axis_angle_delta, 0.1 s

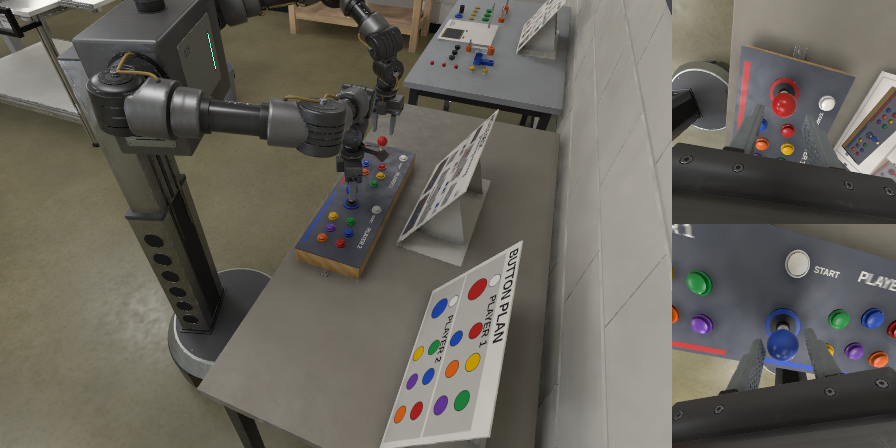R 501 -7 113, 0 0 -100, 13 -99 0, 46. L 591 260 156, 0 0 -100, 96 -30 0, 46. Base. Camera 540 -949 907, -7 71 -70, 100 8 -1

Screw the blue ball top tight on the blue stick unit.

right position: -0.1 0.0 0.1; rotation: 0.23 -0.08 0.97 2.1; gripper: 4.6
left position: 0.0 0.0 0.0
